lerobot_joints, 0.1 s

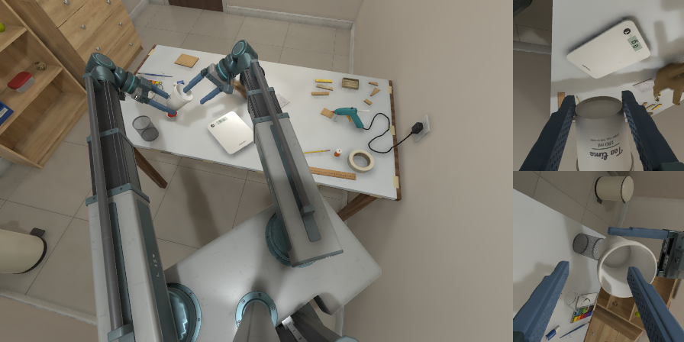R joints 18 80 74 54 -85 3, 656 -166 295, 33 74 -59, 23 54 81, 66. L joints -8 143 172 40 -100 -103, 696 -78 255, -27 -60 -76, 91 -42 1, 52. Torso joints 697. Camera 16 -34 877, 39 -24 -89, -53 -85 0
{"right_j1.pos": 18.0, "right_j2.pos": 79.9, "right_j3.pos": 73.9, "right_j4.pos": 53.7, "right_j5.pos": -85.2, "right_j6.pos": 3.1, "right_grip.pos": 83, "left_j1.pos": -8.4, "left_j2.pos": 143.3, "left_j3.pos": 172.5, "left_j4.pos": 39.8, "left_j5.pos": -100.2, "left_j6.pos": -102.7, "left_grip.pos": 65, "t1.pos": 696.6}

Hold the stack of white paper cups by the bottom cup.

{"right_j1.pos": 17.7, "right_j2.pos": 80.3, "right_j3.pos": 74.3, "right_j4.pos": 53.4, "right_j5.pos": -85.1, "right_j6.pos": 3.3, "right_grip.pos": 33, "left_j1.pos": -8.4, "left_j2.pos": 143.0, "left_j3.pos": 172.2, "left_j4.pos": 40.0, "left_j5.pos": -100.3, "left_j6.pos": -102.6, "left_grip.pos": 63, "t1.pos": 696.6}
